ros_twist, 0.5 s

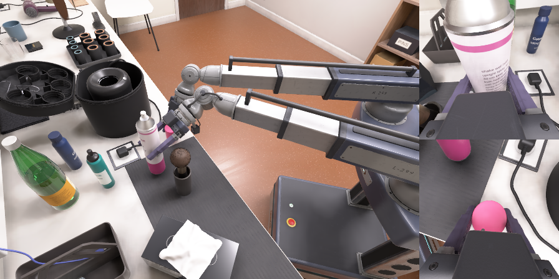R 812 50 802, 25 44 -86, 87 -49 0, 52. L 821 212 904, 61 66 -43, 74 -68 0, 55. Camera 548 601 1474, 13 -63 -76, -97 -23 2

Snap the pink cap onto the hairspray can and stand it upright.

right_twist: {linear: {x: -0.001, y: -0.001, z: 0.107}, angular: {x: 0.03, y: -0.02, z: 0.00}}
right_gripper: {position: 0.049}
left_twist: {linear: {x: 0.000, y: 0.000, z: 0.112}, angular: {x: 0.03, y: -0.03, z: 0.00}}
left_gripper: {position: 0.040}
